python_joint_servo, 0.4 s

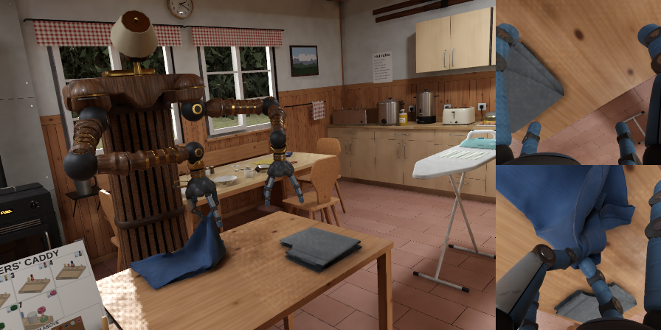R joints 25 74 -101 118 71 -85 5, 491 49 992, 0 6 -100, 0 100 6, 0, tips 0 -6 176, 126 0 173, 0 14 176, -115 0 177. L joints 86 88 -112 123 75 -73 50, 480 470 979, 0 0 -100, -98 -18 0, 195, tips 0 110 179, 110 0 179, 0 -110 178, -110 0 178. Torso joints 452. Base. Camera 1796 -564 1481, -82 53 -20, 56 82 -10
right.servo_j([0.437, 1.299, -1.760, 2.067, 1.237, -1.476, 0.093])
right.gripper.move(0.000)
right.move_thumb(0.000, -0.006, 0.176)
right.move_index(0.126, 0.000, 0.173)
right.move_middle(0.000, 0.014, 0.176)
right.move_ring(-0.115, 0.000, 0.177)
left.servo_j([1.502, 1.533, -1.960, 2.143, 1.315, -1.272, 0.866])
left.gripper.move(0.195)
left.move_thumb(0.000, 0.110, 0.179)
left.move_index(0.110, 0.000, 0.179)
left.move_middle(0.000, -0.110, 0.178)
left.move_ring(-0.110, 0.000, 0.178)
torso.move(0.452)
base.move(0.000, 0.000, 0.000)

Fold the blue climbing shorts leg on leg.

right.servo_j([0.333, 1.284, -1.755, 1.989, 1.228, -1.484, 0.121])
right.move_thumb(0.000, 0.021, 0.156)
right.move_index(0.129, 0.000, 0.171)
right.move_middle(0.000, -0.023, 0.145)
left.move_thumb(0.000, 0.110, 0.178)
left.move_middle(0.000, -0.109, 0.179)
